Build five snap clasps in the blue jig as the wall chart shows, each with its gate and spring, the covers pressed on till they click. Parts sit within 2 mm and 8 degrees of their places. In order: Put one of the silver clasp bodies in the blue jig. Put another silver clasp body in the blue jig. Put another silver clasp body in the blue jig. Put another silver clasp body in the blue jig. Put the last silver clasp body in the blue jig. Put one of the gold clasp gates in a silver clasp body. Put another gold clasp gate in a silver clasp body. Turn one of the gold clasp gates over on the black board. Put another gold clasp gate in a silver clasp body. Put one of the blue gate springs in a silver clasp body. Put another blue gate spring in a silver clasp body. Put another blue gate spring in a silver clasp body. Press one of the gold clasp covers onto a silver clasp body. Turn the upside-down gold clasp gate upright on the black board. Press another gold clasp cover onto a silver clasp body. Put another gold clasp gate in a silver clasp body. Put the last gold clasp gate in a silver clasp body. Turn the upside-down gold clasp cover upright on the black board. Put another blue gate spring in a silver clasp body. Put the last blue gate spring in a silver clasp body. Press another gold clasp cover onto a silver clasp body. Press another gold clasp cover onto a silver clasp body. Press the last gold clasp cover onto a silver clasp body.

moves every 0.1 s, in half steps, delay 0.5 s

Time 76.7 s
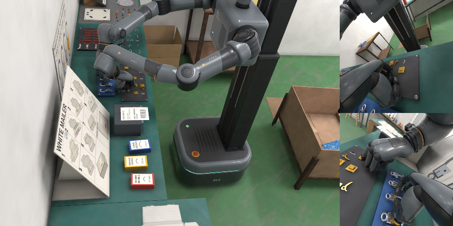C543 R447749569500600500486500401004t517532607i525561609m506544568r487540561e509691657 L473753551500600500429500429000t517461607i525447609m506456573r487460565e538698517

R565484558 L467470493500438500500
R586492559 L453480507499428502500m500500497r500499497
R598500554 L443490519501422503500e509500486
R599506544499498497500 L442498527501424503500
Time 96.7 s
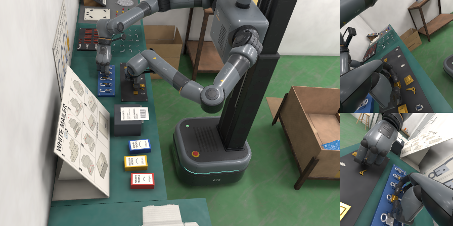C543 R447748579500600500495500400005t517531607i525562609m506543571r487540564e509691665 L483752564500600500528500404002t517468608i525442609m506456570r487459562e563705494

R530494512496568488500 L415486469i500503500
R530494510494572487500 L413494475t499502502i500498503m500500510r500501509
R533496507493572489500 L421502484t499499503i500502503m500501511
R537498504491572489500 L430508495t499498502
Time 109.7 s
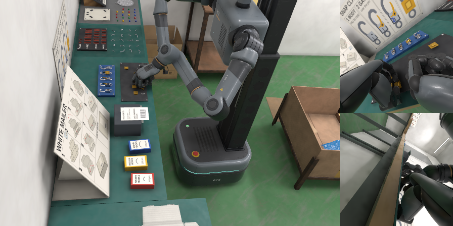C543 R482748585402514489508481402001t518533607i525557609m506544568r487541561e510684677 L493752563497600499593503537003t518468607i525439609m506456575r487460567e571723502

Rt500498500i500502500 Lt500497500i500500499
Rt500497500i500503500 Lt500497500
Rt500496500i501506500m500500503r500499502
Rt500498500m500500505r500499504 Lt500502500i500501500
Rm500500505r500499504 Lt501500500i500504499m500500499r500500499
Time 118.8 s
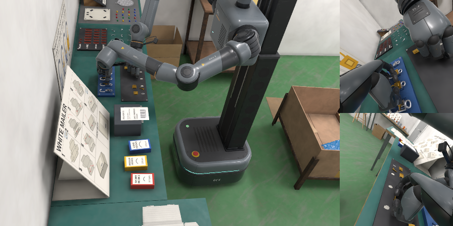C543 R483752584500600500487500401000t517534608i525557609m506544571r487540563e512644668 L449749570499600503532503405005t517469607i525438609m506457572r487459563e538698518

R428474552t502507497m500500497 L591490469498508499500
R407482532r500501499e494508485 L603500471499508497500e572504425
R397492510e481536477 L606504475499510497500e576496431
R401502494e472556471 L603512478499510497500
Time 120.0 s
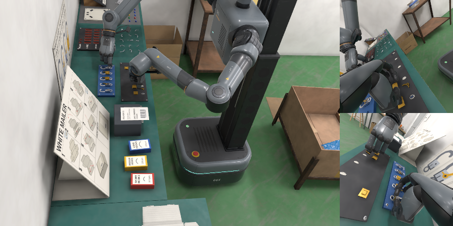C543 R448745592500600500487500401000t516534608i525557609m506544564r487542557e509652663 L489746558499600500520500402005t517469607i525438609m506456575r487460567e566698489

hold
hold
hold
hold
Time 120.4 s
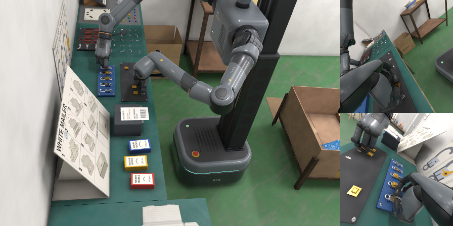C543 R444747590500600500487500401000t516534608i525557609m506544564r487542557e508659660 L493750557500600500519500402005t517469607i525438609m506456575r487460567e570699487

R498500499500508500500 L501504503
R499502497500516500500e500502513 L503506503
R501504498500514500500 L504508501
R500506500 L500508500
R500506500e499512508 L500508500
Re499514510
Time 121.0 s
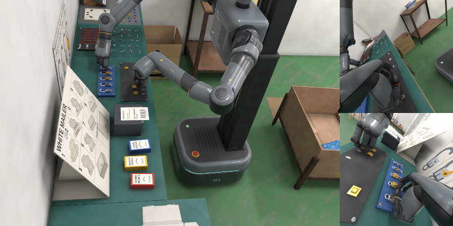C543 R444747590500600500487500401000t516534608i525557609m506544564r487542557e508659661 L493750557500600500519500402005t517469607i525438609m506456575r487460567e570699487

hold
R500500500 L500500500
hold
hold
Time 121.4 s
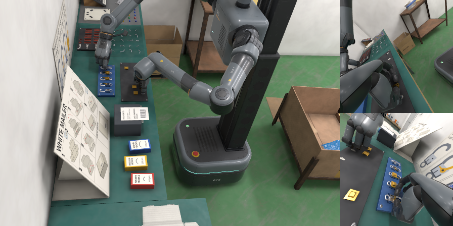C543 R444748590500600500479500402000t516534608i525557609m506544564r487542557e508659662 L493751558500600500519500402005t517469607i525438609m506456575r487460567e570699488

hold
Rt502503499i500496498 Lt501495500i500505500
Rt500501500i500499500
Rt500499500i500501500 Li499505500
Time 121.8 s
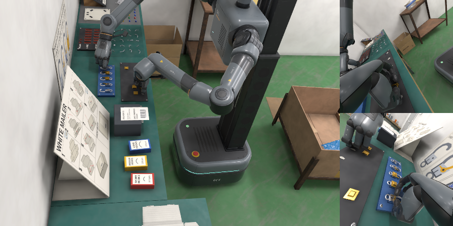C543 R444748590500600500479500402000t516534608i525557609m506544564r487542557e507661663 L493752558500600500519500402005t517469607i525438609m506456575r487460567e570700488

Rt499498500i500502500 Li500505500
Rt500497500i500503500 Lt500500499i500502498
Ri500504500m500499504r500499504 Lt501498498i500504497m500500498r500500498
Rm500500506r500498506 Lt501495497i500505496m500500497r500500497
Rm500500506r500498506
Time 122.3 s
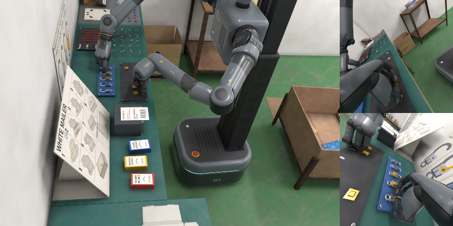C543 R444748590500600500479500402000t517534608i525557609m506544564r487542557e507661663 L493752558500600500519500402000t517465607i525442609m506456575r487460567e570700488

Rm500500506r500499505 Lt501493497i500506497m500500497r500500497
Rt501500500m500500505r500500504 Lm500500497r500500497
R500496500 L500496500m500500497
R500488500 L500488500m500500497r500500497
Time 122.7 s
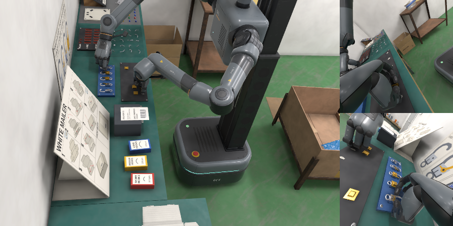C543 R444749590500600500479500402004t516532608i525560609m506544565r487542558e507661663 L493752558500600500519500402000t517466608i525443609m506456574r487460567e570700488

R507480498499500496500r500500501e502494507 L494478494
R519476494499496489500e503494505 L484470484500498500500m500500497r500500497
R537480485499494483500 L463470471
R559486469501494477500e501492492 L441474457500496500500m500500497r500499498
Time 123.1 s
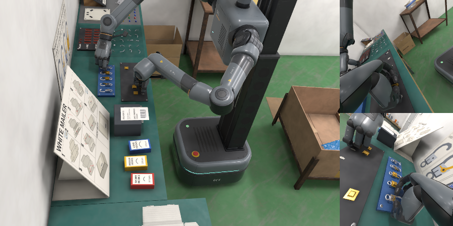C543 R444748590500600500479500402005t517531608i525562609m506543573r487540565e507661663 L493752558500600500519500402000t517466607i525443609m506456570r487460563e570700488

R574494455500492475500e499500489 L424482451
R579500449500492475500 L414488450500496500500
R577506446501494477500 L409496457498496499500m500499499r500499499
R574510438501494479500 L408500465498496499500
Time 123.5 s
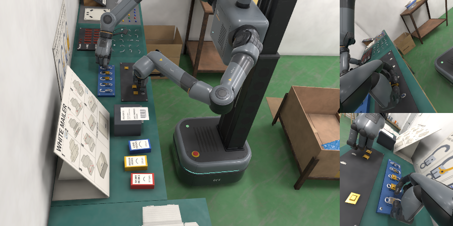C543 R446745589504600499480500402005t517531608i525562609m506544574r487540567e508660664 L492748556500600500519500402000t517466607i525443609m506456567r487460559e570698487

R565512438500494481500 L412506481499496502500
R553514438501496484500 L418510500499496502500
R539514446500496487500 L433512517
R528514455 L454512529497498501500
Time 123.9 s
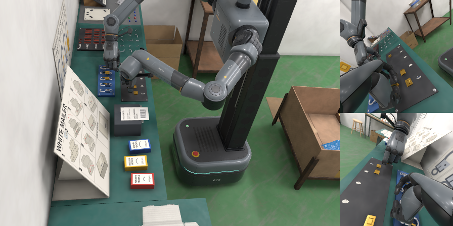C543 R461743581521598500486503401005t517531608i525562609m506544574r487540567e508659661 L476744546500600500522500402000t517466607i525443609m506456564r487459558e561697492

R518512466499500497500 L475512532
R508508475 L489508526
R505506485500500500500 L495504515
hold
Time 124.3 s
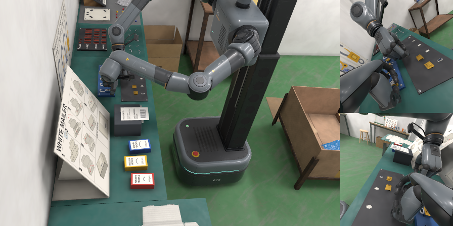C543 R476746567534594502490506401005t517531608i525562609m506544574r487540567e507661653 L457745542501600501524501403001t517466607i525443609m506455564r487458557e546696504

L499500502499500502500
hold
hold
hold
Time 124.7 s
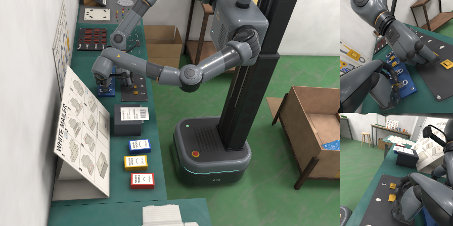C543 R480748560538593503492506401005t517531608i525562609m506544574r487540567e507665647 L450747548501600500525500403001t517466607i525443609m506455564r487458557e540695512

hold
hold
R503500499t500497500i501504500 L502502501500490500500
R504502499 L503504499500484500500
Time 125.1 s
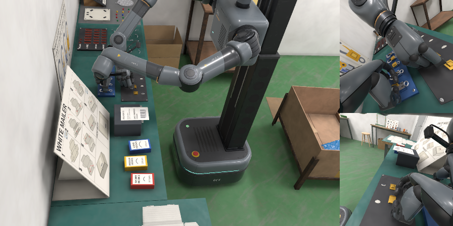C543 R480749559538593503492506401005t517531608i525562609m506544574r487540567e508665646 L450748549500600500525500403001t517466607i525443609m506455564r487458557e540696513

R504506499 L503506499500488500500
R500508500i500501500 L502506501
R500510500 L500506500
R500510500 L500506500
R500508500
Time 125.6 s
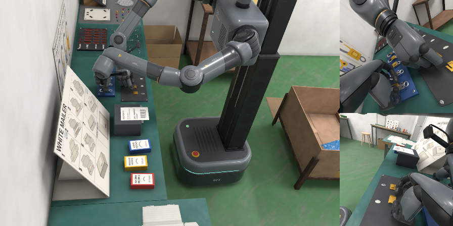C543 R480749559537593503492506401007t517530608i525563609m506544574r487540567e508665646 L450748549500600500530500404001t517466607i525443609m506455564r487458557e540696512

hold
L500500500
hold
hold
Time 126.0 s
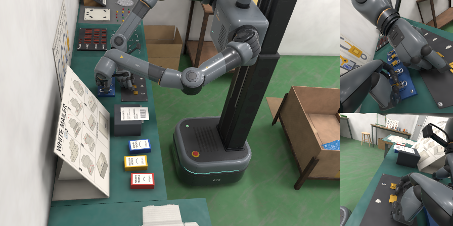C543 R481751559538593503492506401010t517528608i526565609m506544574r487540567e507666646 L450749548500600500533500406001t517466607i525443609m506455564r487458557e542697510

Rt500505500i500494500 Lt501496498i500503499
Lt501500500i500501500
Ri500494500 Lt500501500i500499500
Rt500499499i500498499 Lt500502500i500498500
Rt501502498i500496497m500500499r500500499 Lt499503500i500497500
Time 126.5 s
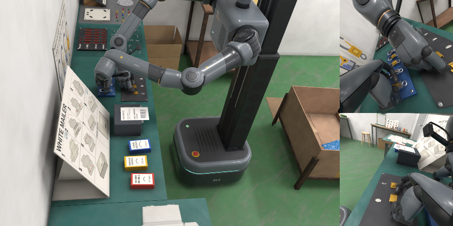C543 R481751559537593503492506401010t517528608i526565609m506544574r487540567e507667646 L450749548500600500533500406001t517466607i525443609m506455564r487458557e542697511

Rm500500497r500500497 Li500497500
Rt501505498i500496498 Lt500502500
Ri500495498m500500497r500500497 Lt500502500
R502496501t500504499i500497499m500500497r500500497 L500496500
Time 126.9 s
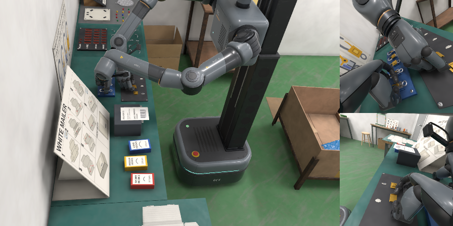C543 R481751559537593503492506401006t517530609i525562610m506544574r487540567e507667646 L450749548500600500533500406001t517467608i525443609m506455564r487458557e542697511

R502488501t500503499m500500497r500500497 L500488500
R499484508501500504500m500500497 L507480492t500499500i500499500m500501504r500501503
R499484523500500513500r500501498 L518478479t501499500m500501507r500501505e518488470
R498482537497500522500 L539480467m500502507r500500506
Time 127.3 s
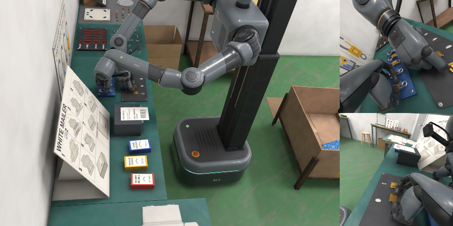C543 R481751559537593503492506401006t517529608i525561609m506544572r487540564e507667646 L450749548500600500533500406005t516469607i525440609m506455564r487458557e542697511

R500480549496500530500 L563482462500498500500m500500506r500501506
R501482553497498535500t501504498m500500499r500501499 L582488469m500500505r500501505
R501486547499498535500t501505498i500496498m500501498 L593494481
R501488540497498535500i500495498r500501498 L597502495503500499500
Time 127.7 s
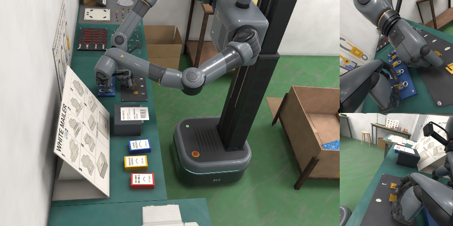C543 R480749560535594503491506401006t517530608i525561609m506544568r487540561e507665647 L451747547500600499533500405006t516470607i525439609m506456566r487459558e542697509

R501490534496498537500t501506498m500501498r500501498 L594506509r500500501
R502494530496500537500t501505498m500500498r500501498 L588512521
R502494526498500537500t501506498i500494497 L576516530501500498500e553490474
R501496522499498535500 L556518534
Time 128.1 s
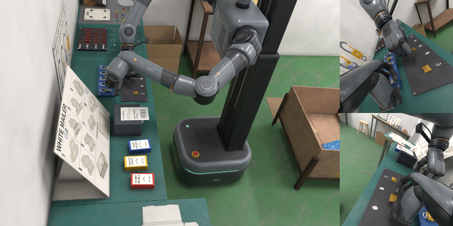C543 R479746570512599501491502400006t517530608i525561609m506544567r487542559e508655659 L465743540499600499534499406005t517469607i525439609m506457574r487460565e554696497

R502498518497498535500 L537518534
R503500516496500537500 L521518530
R502500513496500537500 L509514522
R502500511496498537500 L504508512
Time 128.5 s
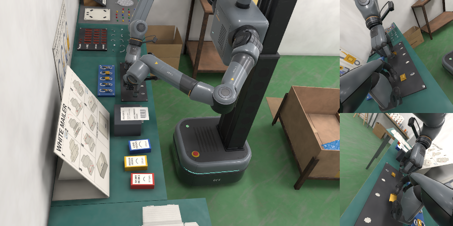C543 R479744577485599498491497400006t518530608i525561609m506545564r486543557e512647669 L485745543499600500534500406005t517469607i525439609m506456575r487460567e571696486

R503500510496498537500r500500499e499498496 L501504504
R504500508496500537500t500505498i499495498e494516500
R502504507498500537500e488534511
R503504505498500537500t501506497i500494497e485550518
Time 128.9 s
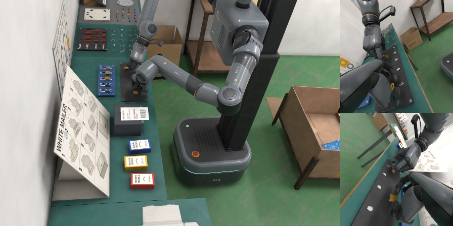C543 R478743581458591496493492401006t518530608i525561609m506545564r486543557e514642671 L492749549500600500534500406005t517469607i525439609m506456575r487460567e576696484

R503504505496500537500e485560520
R501504503496498537500t501507497i500493496e487568521
R502506501495498539500e487574519
R502508501495500539500e490580518
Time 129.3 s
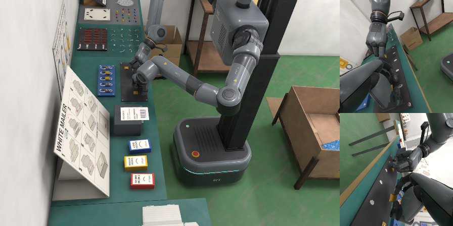C543 R478743583435576493496488401006t517530608i525561609m506545564r486543556e514642671 L493750550500600500534500406005t517469607i525439609m506456575r487460567e576697484

R503508499495500539500e494586517
R503508499494498536500e497572509
R501508498495498532500
R499506496497500528500t501506498i500494497
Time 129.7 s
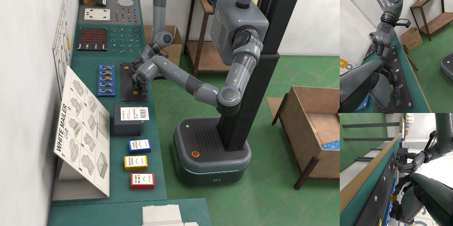C543 R477743584417555492501486401006t517530608i525561609m506545564r486543556e511654675 L493750550500600500534500406005t517469607i525439609m506456575r487460567e576697484

R501508496499500523500t500504499i499496498r500500501
R501508496499500516500m500500501r500499502e501536496
R501506496499500510500m500500502r500499503e504534506
R501504496498500506500m500500503
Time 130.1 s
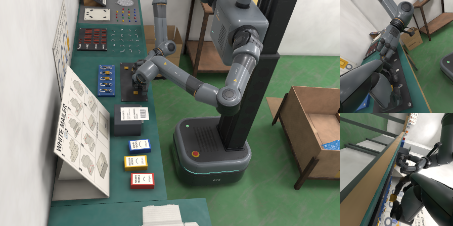C543 R477744584405530490505483402006t517530608i525561609m506545564r486543556e509671678 L493750550500600500534500406005t517469607i525439609m506456575r487460567e576697484

hold
hold
R500500500
hold
